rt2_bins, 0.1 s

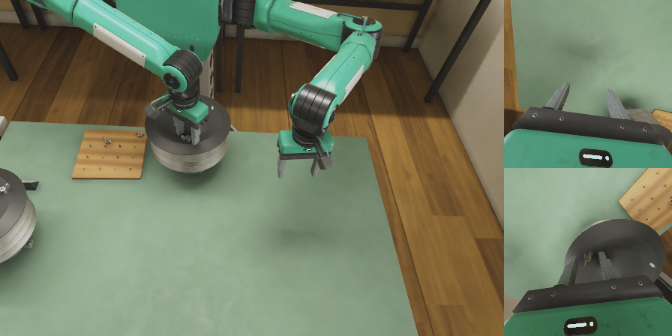R 550 150 204, -2 0 -100, -48 -88 0, 42. L 654 437 243, 0 1 -100, 22 -98 -1, 70. Camera 1215 336 945, -62 -1 -79, -11 99 8

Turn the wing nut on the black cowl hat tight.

0 128 128 129 129 127 173 158 128 128 128 128 128 128 92
